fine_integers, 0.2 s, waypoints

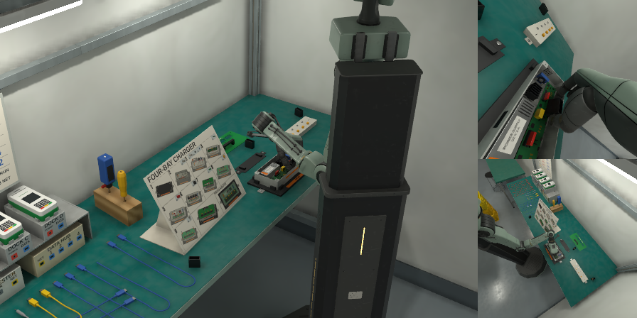R 441 124 51, -20 -23 -95, 70 -71 3, 17, tips 16 30 148, 25 79 150, 8 54 76, -14 52 68. Base. Camera -1705 514 1428, 85 -7 -53, -8 -100 0
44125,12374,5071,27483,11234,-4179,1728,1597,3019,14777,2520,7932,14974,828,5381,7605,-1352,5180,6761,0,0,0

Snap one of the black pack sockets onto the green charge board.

43990,12601,5152,27652,10674,-3741,198,2356,6592,13535,2647,4418,13513,830,5340,7602,-1350,5187,6763,14,-1,4
